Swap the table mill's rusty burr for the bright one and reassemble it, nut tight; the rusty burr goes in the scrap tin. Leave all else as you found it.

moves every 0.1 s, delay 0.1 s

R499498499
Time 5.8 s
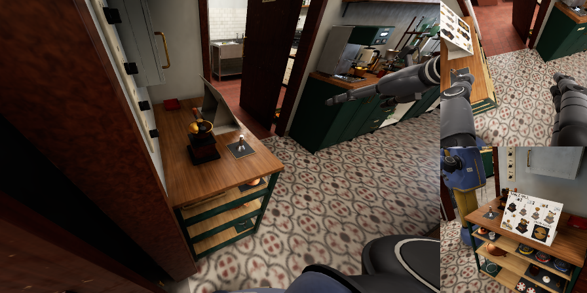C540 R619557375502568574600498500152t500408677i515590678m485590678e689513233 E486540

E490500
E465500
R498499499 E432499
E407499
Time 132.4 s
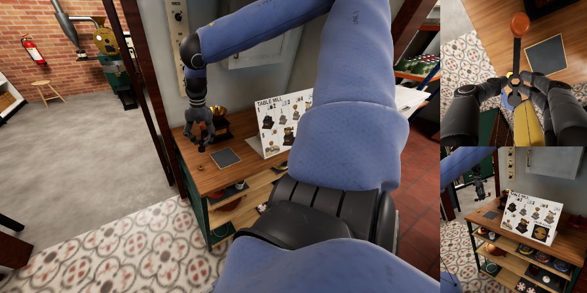C540 R481605389499600500600501495021t500478676i515521678m485521677e586481383 E454540

R509464535500527500500e510490488
R510469540500527500500e504485487
R512476543500526499500e501490492
R512482545500526499500e495490494
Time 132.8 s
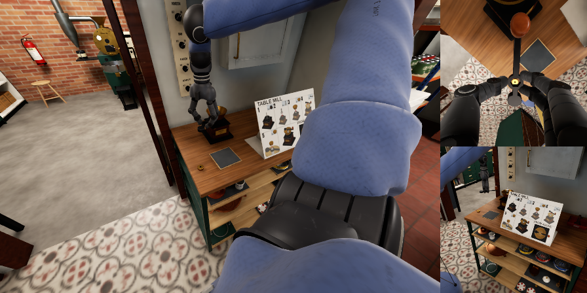C540 R485591406499600499589500455020t500478676i515521678m485521677e589476378 E454540

R512489548501527499500e491489495
R513491549501527499500e491495500
R513493546501525500500e493503506
R512495542501523500500e493506508
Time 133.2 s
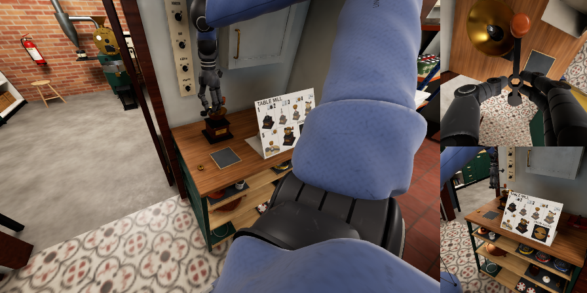C540 R490587425500600499568499427020t500478676i515521678m485521677e587473377 E454540

R510495533501519499500e493506508
R506496522501513499500e494505507
R502497510501506500500e496503504
R501498501e498502502
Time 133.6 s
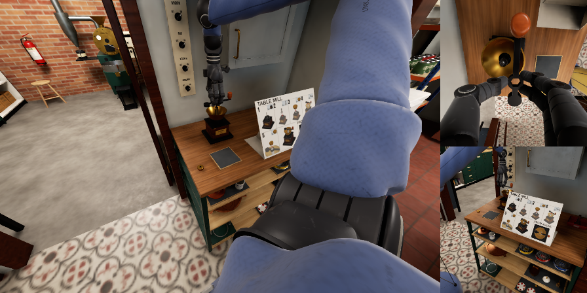C540 R494586441500600499543499410020t500478676i515521678m485521677e584475379 E454540

Re499502502
R500497498501500500500
hold
hold
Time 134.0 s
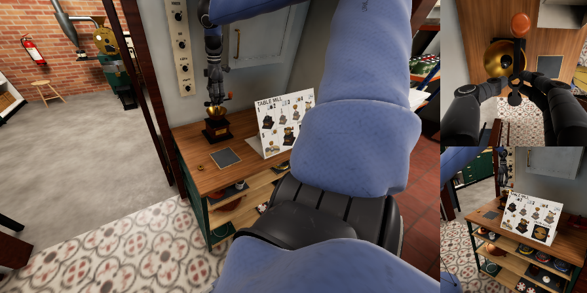C540 R494586441499600500543500410020t500478676i515521678m485521677e584475379 E454540

R501500503500500499500
R502501509
R503502513499501499500
R504504514499501498500
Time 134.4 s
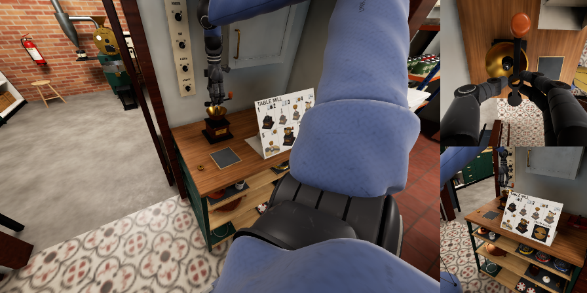C540 R495587444500600499543499410020t500478676i515521678m485521677e582475380 E454540

R504506513
R503507509
R502507503
R501507500t500515495i500486495m500487496
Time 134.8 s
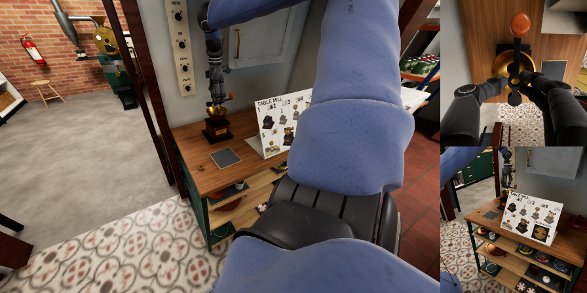C540 R496590450502600498542497409020t500478676i515521678m485521677e579476382 E454540

R500507498
R499507498
R500504498
hold
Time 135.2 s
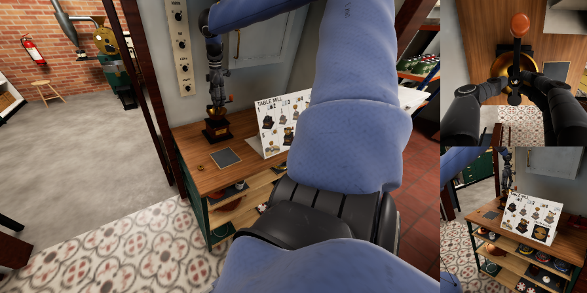C540 R496594450502600499542498409021t500478676i515521678m485521677e579478383 E454540

R500497498500500500500
hold
hold
R500498499
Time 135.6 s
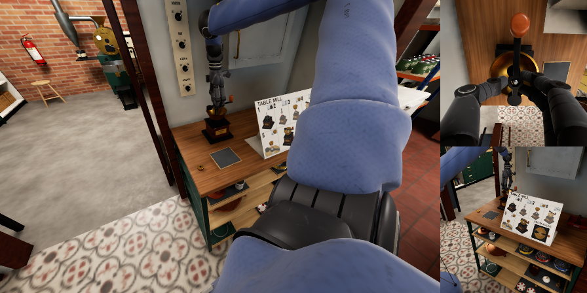C540 R496594450502600498542498409021t500478676i515521678m485521677e579478383 E454540

hold
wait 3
R500498498
R500500498501499500500
R500502498
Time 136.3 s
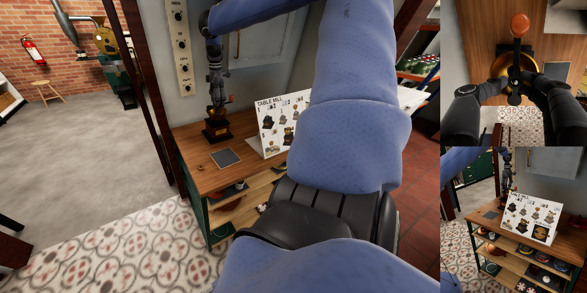C540 R496595450502600499542498409021t500478676i515521678m485521677e579478383 E454540

R500503498
R500503498
hold
hold
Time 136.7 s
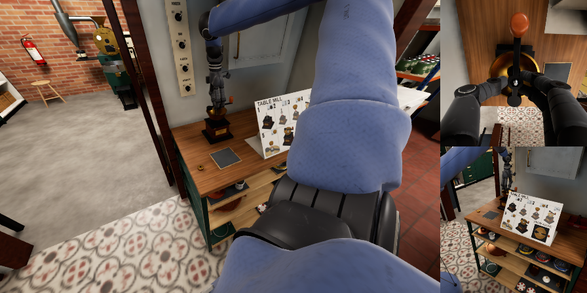C540 R496596450502600499543499410020t500478676i515521678m485520677e579478384 E454540

hold
hold
hold
R500501498498500501500
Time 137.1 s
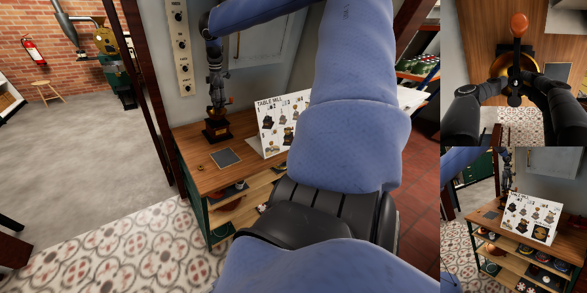C540 R496596450502600499543498410020t500478676i515521678m485520677e579478384 E454540

R500500498496500501500
R499500497498500500500
R499500496501500499500
R499500496502500499500
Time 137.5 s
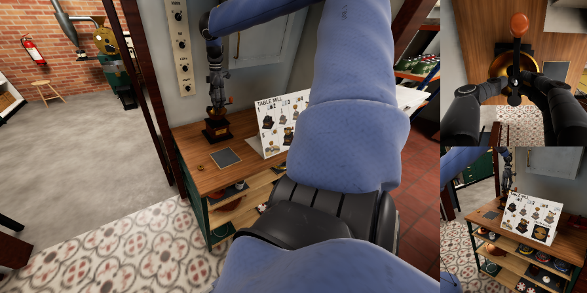C540 R496596449502600496543496410020t500478676i515521678m485520677e578478384 E454540

R500498497502500499500
R500499498503500498500
R500501499503500498500i500488496m500488495
R500502499503500498500
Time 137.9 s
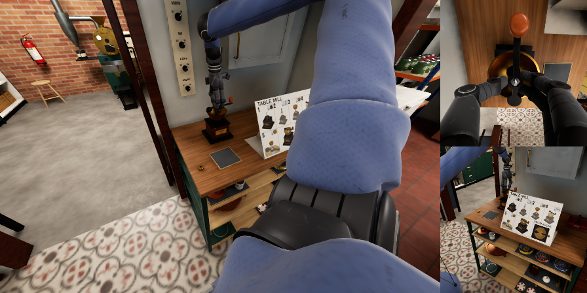C540 R496597449504600500543498410020t500477676i515521678m485520677e578478383 E454540

R500503499503500499500
R500501498
hold
hold
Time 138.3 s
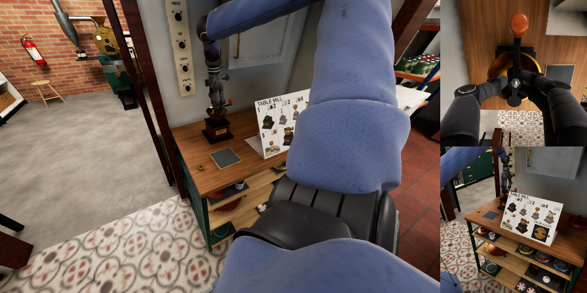C540 R496598449505600503543500410020t500478676i515521678m485520677e578478384 E454540

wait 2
R500499499500500499500t500508497i500494498m500494498
Rt500499500i500499500m500499500
Rt500498500i500501500m500501500
Rt500497500i500503500m500503500
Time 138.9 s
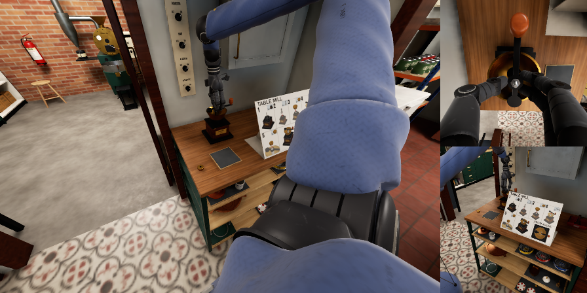C540 R496598449506600503543500410023t500476676i515522678m485521677e577477384 E454540

Rt500497500i500504500m500504500
R500498498t500493500i500509500m500509500
Rt500493500m500508501
hold
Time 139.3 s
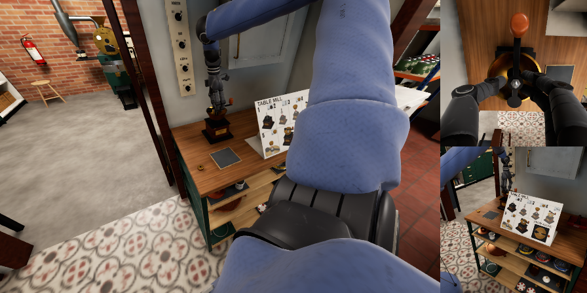C540 R496599449506600503543500410035t500470677i515528678m485528677e577477384 E454540

hold
R500497498t500499500i500501500
Rm500501500
hold
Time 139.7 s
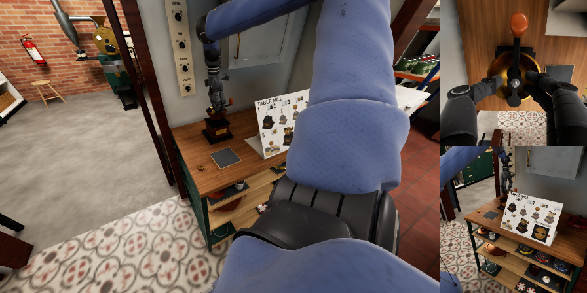C540 R496598449506600503543500410042t500467676i515532678m485531678e577477383 E454540

hold
R500493498
R500486498
R500479498
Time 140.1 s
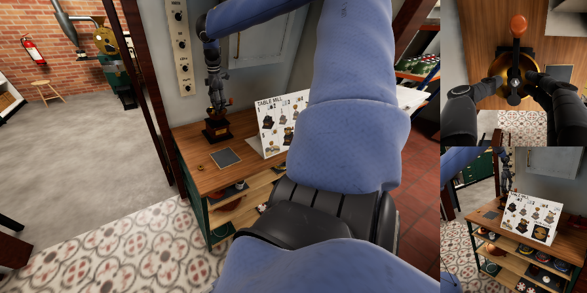C540 R496596449506600503543500410042t500467676i515532678m485532678e577476382 E454540

R499474496e501495496
R497471487
R494472475500500501500
R490483461
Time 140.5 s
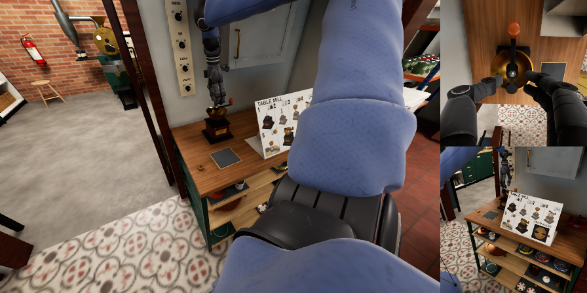C540 R495586446505600503543500410042t500467676i515532678m485532678e578473380 E454540

R488496451
R487510450499500500500
R487520453498500501500
R489529457
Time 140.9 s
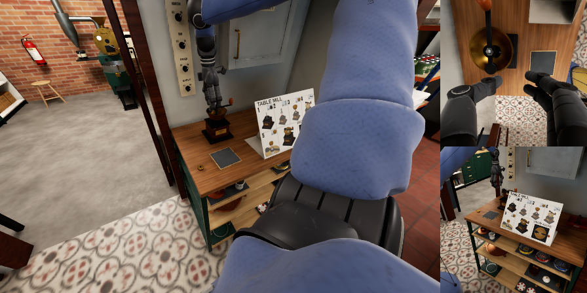C540 R490588424504600503543501410042t500467677i515532678m485532678e584472377 E454540

R490534460
R490536461499500502500
R490537461
R490536461e497519515
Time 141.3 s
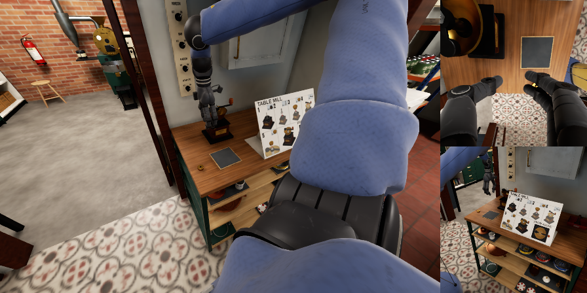C540 R486604407503600502543501410042t500467677i515532678m485532678e584477381 E454540

R490536461498500501500
R490536462
R490535462499500502500
R491534463
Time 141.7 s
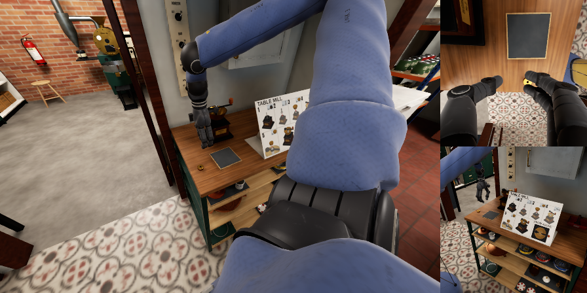C540 R481620390502600501543500410042t500467677i515532678m485532678e578482387 E454540

R492532466
R493525473499499501500
R495516481
R498507490
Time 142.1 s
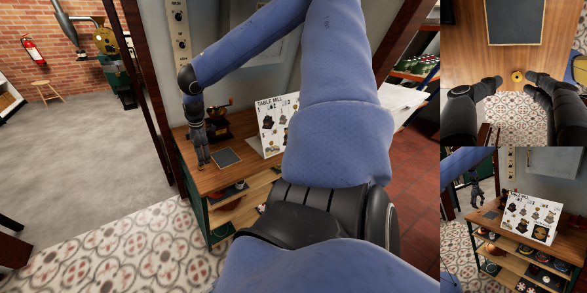C540 R479631379501600500543500410042t500467677i515532678m485532678e569485391 E454540

hold
R500498499
hold
hold
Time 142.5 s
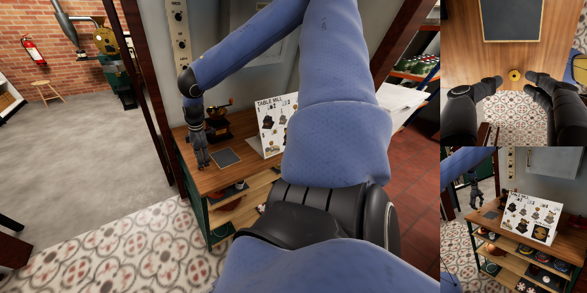C540 R479632378500600500543500410042t500467677i515532678m485532678e569486392 E454540

hold
hold
R500500499
hold
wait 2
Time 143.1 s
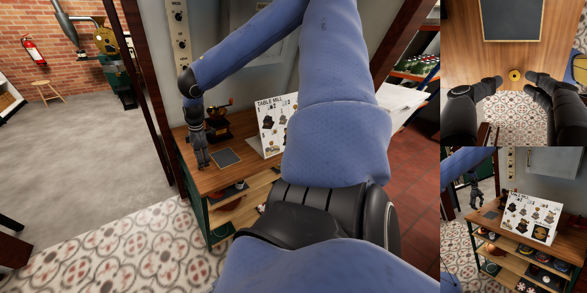C540 R479632378500600500543500410042t500467677i515532678m485532678e569486392 E454540

R499503499
R499510499
R499516499
R499519498
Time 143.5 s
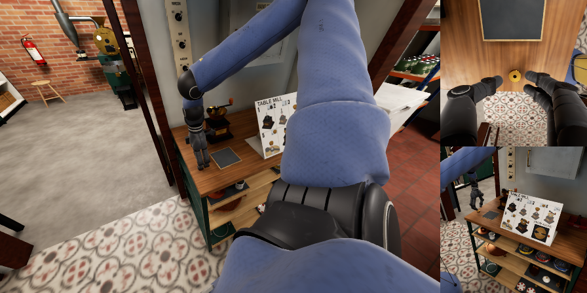C540 R478635378500600500543500410042t500467677i515532678m485532678e566488394 E454540

R500516498
R501511498
R500504498
hold
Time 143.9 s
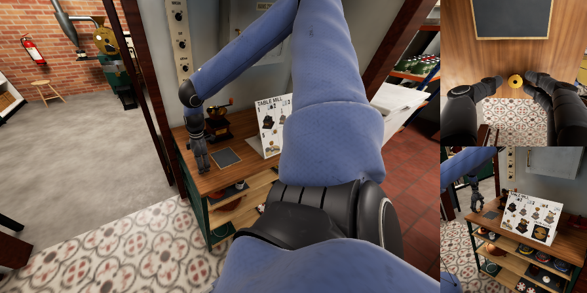C540 R478642378500600500543500410042t500467676i515532678m485532678e564490395 E454540

R500500499
hold
hold
R500501498t500508500i500492500m500492500e504509504
R499502497t500512500i500489500m500489500e503508504
